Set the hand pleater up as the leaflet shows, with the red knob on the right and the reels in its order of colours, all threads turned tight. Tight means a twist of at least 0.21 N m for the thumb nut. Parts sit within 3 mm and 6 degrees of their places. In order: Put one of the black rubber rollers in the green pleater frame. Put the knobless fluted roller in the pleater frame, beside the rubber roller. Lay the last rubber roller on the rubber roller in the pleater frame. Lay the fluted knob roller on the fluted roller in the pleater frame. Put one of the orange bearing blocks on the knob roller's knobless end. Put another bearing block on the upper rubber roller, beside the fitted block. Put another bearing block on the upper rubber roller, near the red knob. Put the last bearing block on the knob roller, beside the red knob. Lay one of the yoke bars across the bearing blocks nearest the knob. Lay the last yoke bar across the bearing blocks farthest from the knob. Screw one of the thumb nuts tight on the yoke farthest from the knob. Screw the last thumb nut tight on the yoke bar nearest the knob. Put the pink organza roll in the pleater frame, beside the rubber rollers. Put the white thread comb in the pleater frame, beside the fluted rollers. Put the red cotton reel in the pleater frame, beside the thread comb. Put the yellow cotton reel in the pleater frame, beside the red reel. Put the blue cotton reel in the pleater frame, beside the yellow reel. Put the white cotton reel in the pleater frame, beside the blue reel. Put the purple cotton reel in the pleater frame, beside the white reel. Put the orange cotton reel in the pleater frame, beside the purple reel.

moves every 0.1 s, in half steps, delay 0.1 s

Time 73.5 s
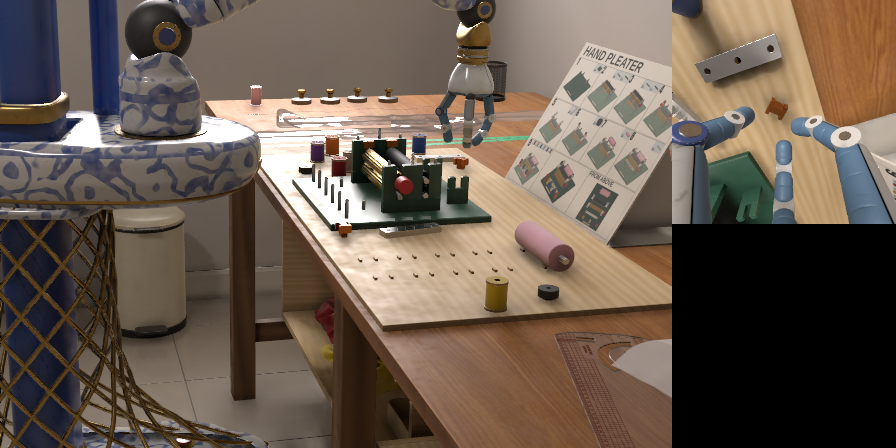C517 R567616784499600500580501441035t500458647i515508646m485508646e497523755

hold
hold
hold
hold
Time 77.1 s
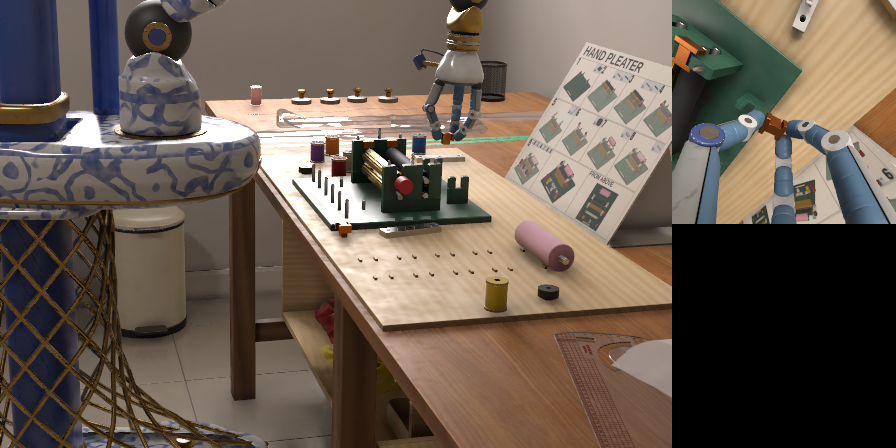C517 R555604749494600496588508548018t500469649i509505647m491505648e490503731

R464472396496424506500
R463476397494422506500
R462480395493422504500
R462486395491420505500
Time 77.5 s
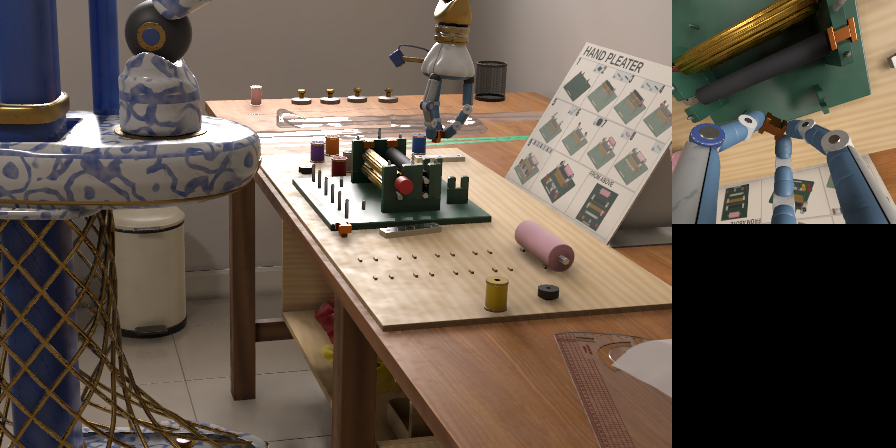C517 R549599730494599490556512582018t500469649i509505647m491505648e484497723

R463490397491416503500
R466500406491416503500
R469508422492422503500
R481516450494440500500
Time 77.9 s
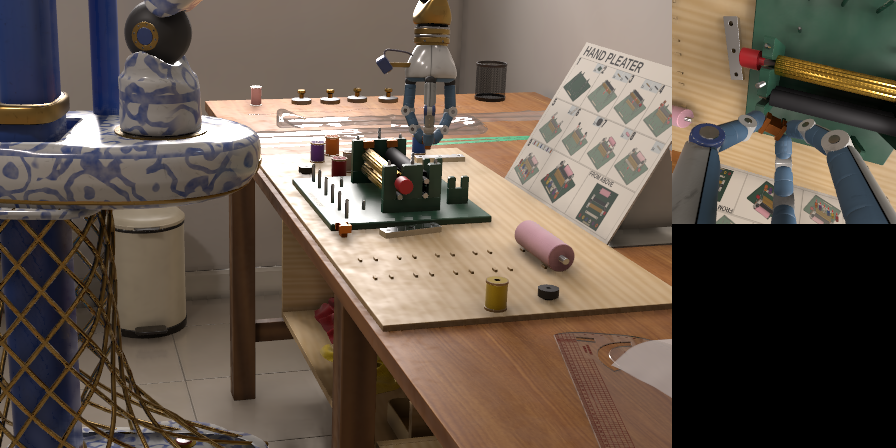C517 R542598709501598482500518598018t500469649i509505647m491505648e475490714

R489518474496460499500
R497512492498480501500
hold
hold
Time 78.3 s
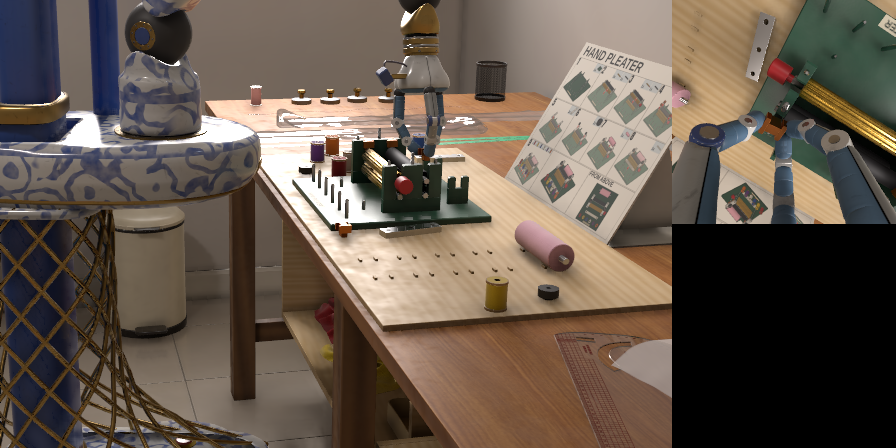C517 R540601704505598481476520595018t500469649i509505647m491505648e472489711

hold
R500502500502502499500
R500506500504502499500
R500512500
R500516500502500499500
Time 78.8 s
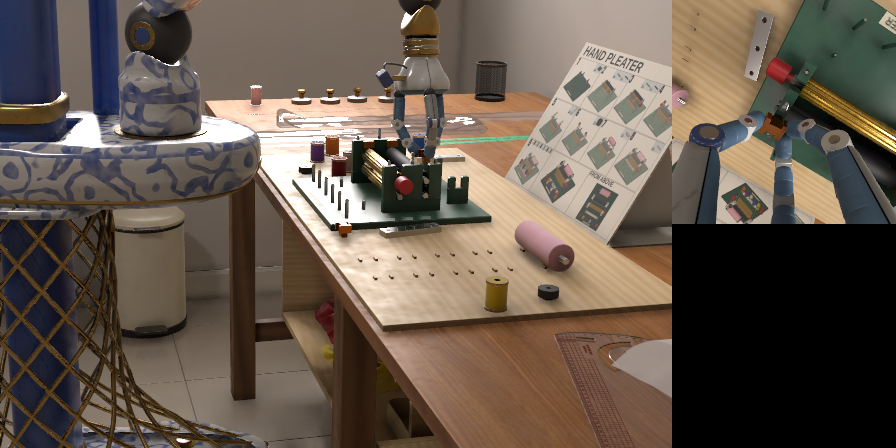C517 R540602704506598483477518595018t500469649i509505647m491505648e473490710

R501518502
R500518500
R499514498503500501500
R499510498507500502500
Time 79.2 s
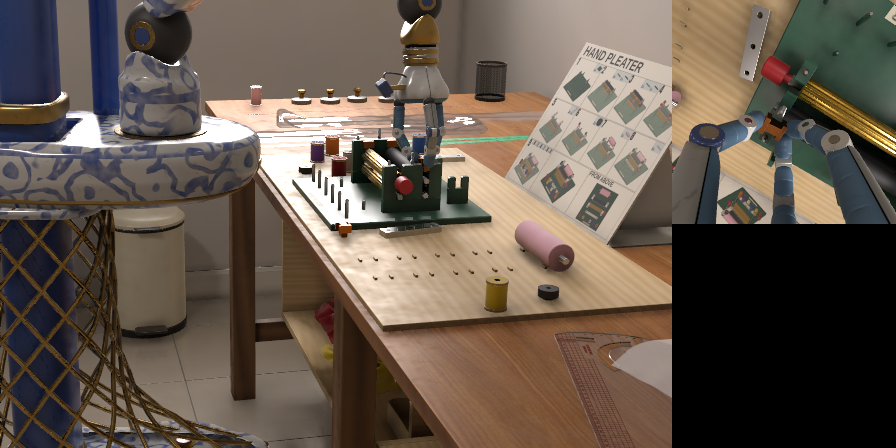C517 R540606704506598483476518596018t500469649i509505647m491505648e474491710

R501506496516500503500
R502502495523500505500
R501502496520500504500
R501500497516500503500
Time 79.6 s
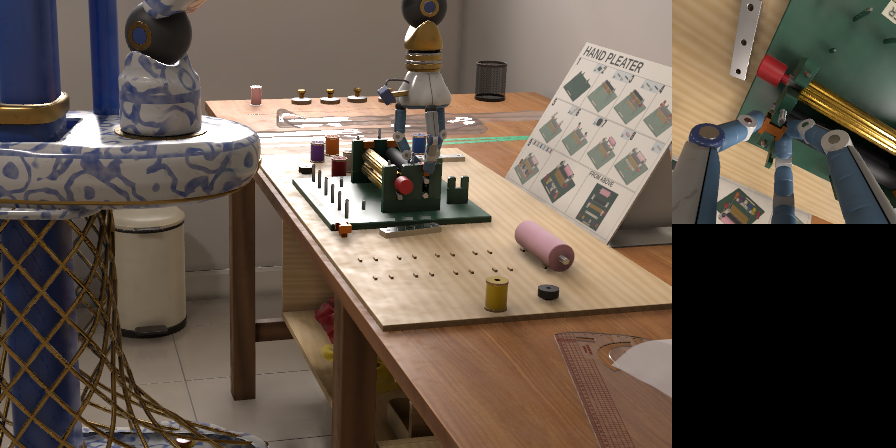C517 R540607704503600495476506597018t500469649i509505647m491505648e475493705

hold
hold
R500500500
hold
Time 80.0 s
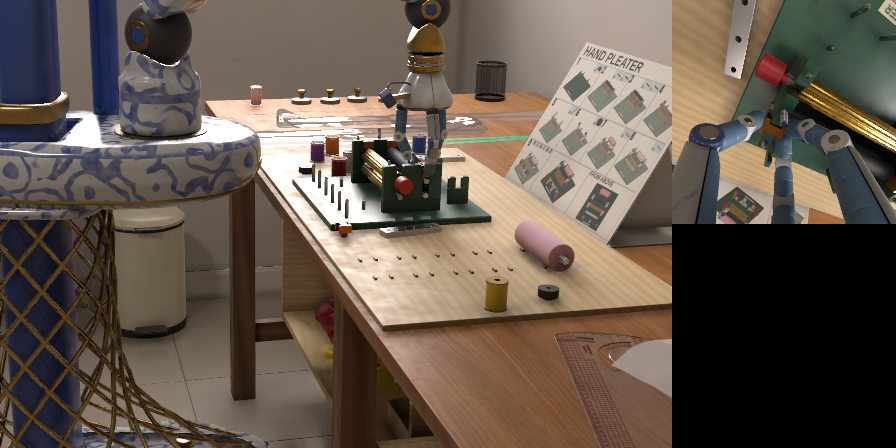C517 R540607704502600500476501597018t500469649i509505647m491505648e475494701

Rt500496499i502501500m498501500
Rt500497499
hold
Rt500496499i502501500m498501500
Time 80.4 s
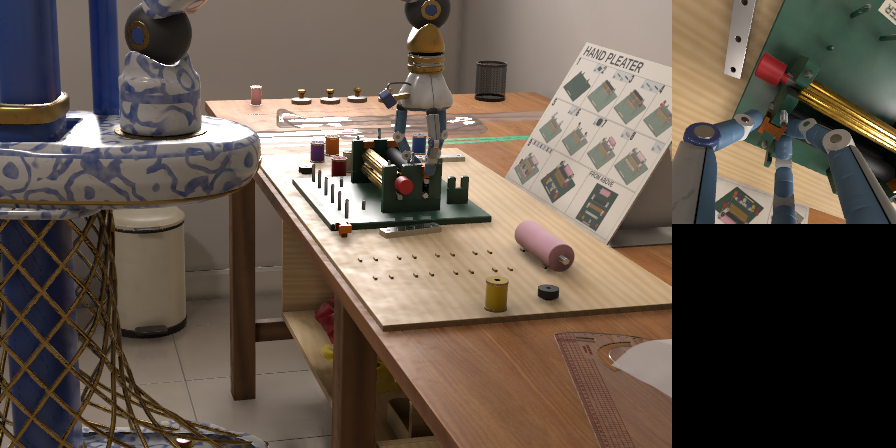C517 R540607704502600500476501597022t500466649i510506647m490506648e475494701

Rt500494500i502501500m498501500
Rt500493500i503501500m497501500
Rt500494500i503502500m498501500
Rt500496499m498502500
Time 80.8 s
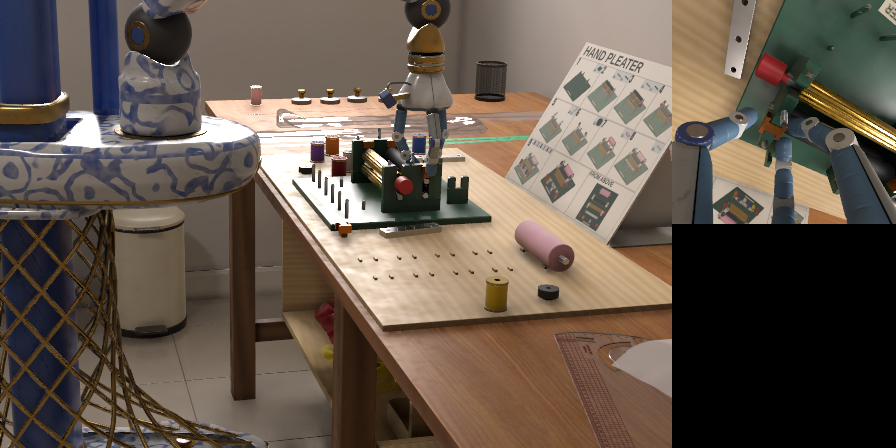C517 R540607704502600500476501597031t500459648i513507647m487507647e475494701

Rt500498499m498502500
Rt500500499
Rt500501499
Rm499500499
Ri501501499
R500496500t500511500i513508499m488507499
R500484500t500506500i517510500m484510500
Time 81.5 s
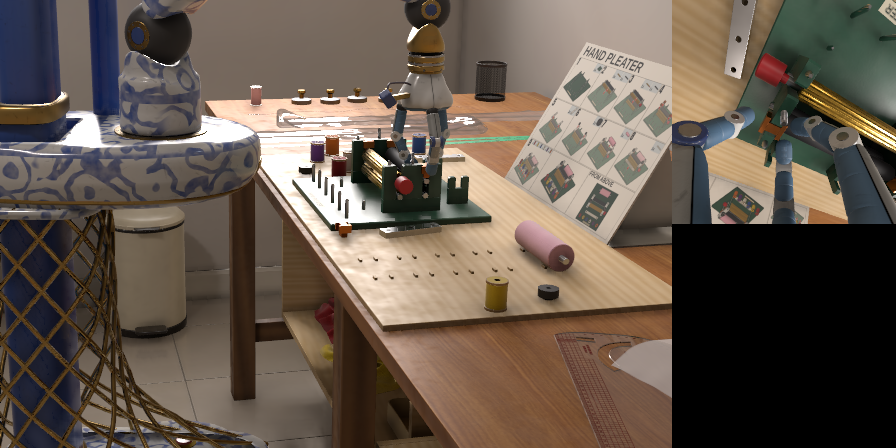C517 R540607704502600500476501597034t500458647i514508647m485508647e475494701

R497470497
R484452484
R470444468
R450460445501498502500
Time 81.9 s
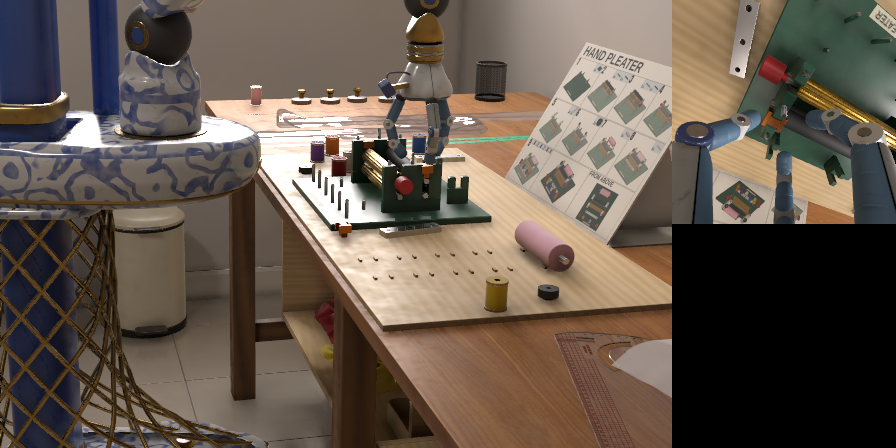C517 R539601702502600500476501597054t500464647i530517647m470517647e471491702

R434484430
R425506422
R425520422
R427534423
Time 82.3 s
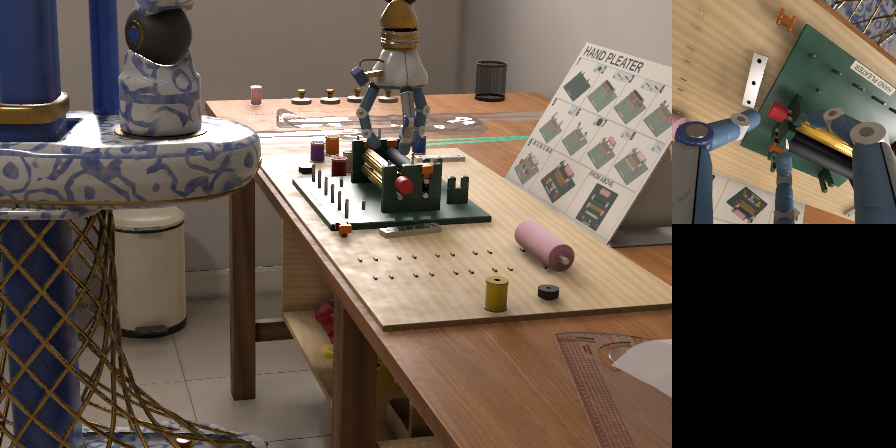C517 R526597689502600500475501597056t500464647i531518647m469518647e460486700

R431542427
R438548435499500503500
R448552448499498503500
R467546467
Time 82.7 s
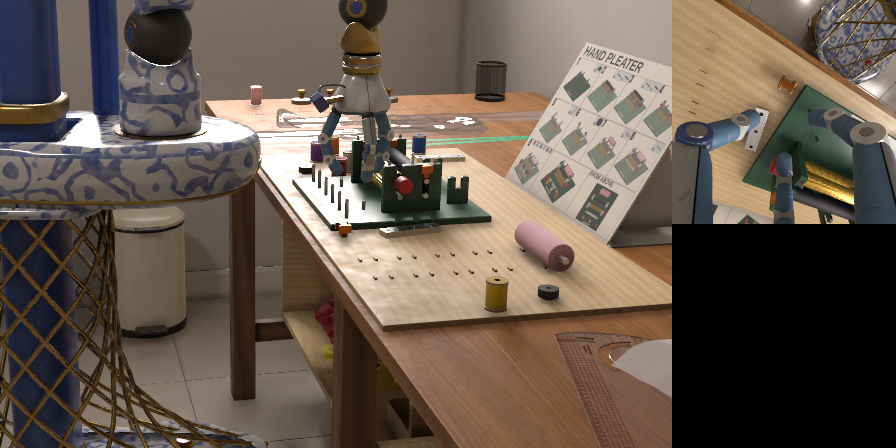C517 R512605674501600500475500597056t500464647i531518647m469518647e455486694

R483534482
R496518495
R500506500
hold
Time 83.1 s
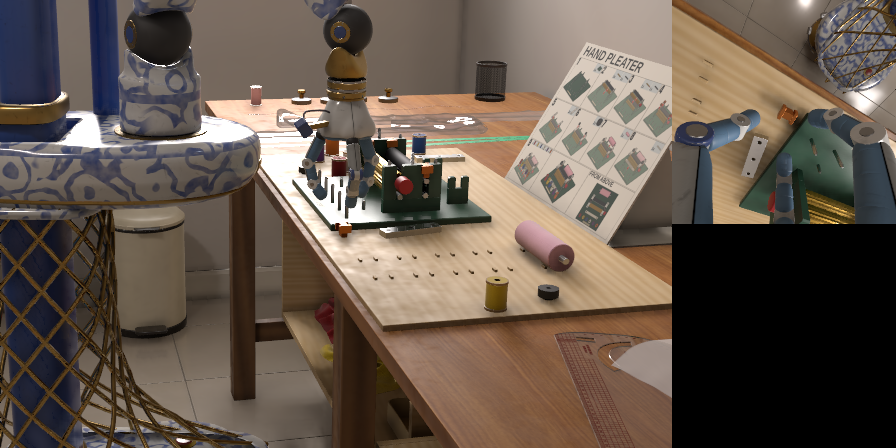C517 R507613669501600500474500597056t500464647i531518647m469518647e457489689

hold
R500500500t500510502i490494500m509494500
Rt500515500
Rt500523493m508495500
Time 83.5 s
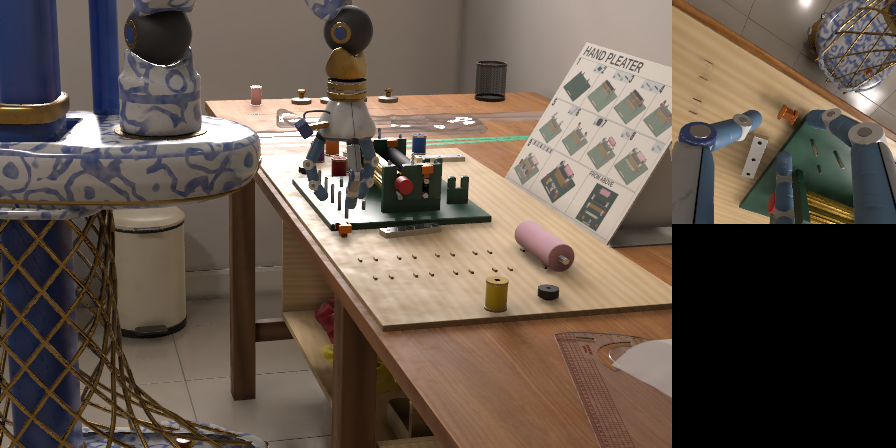C517 R507613669501600500474501597047t500469648i527516647m473516647e457489689

Rt500526487
Rt500524485
Rt500520486
Rt500517487
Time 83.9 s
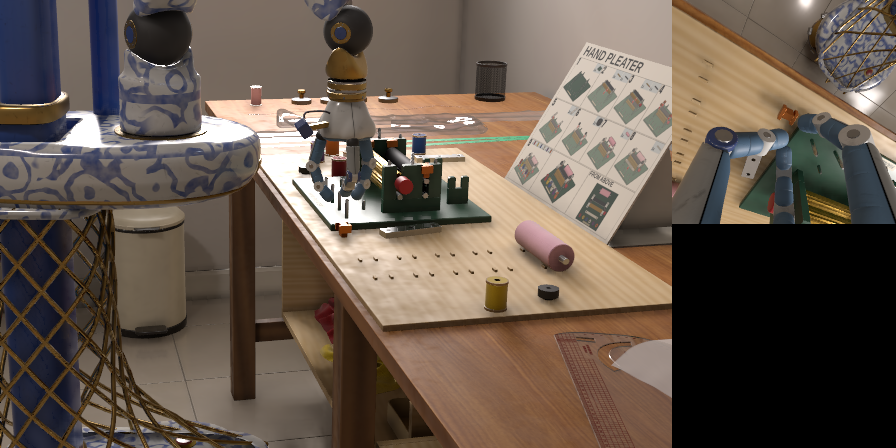C517 R507613669501600500474501597017t500499634i521512647m478512647e457489689

Rt500514488
Rt500513489
Rt500512485
Rt500512485
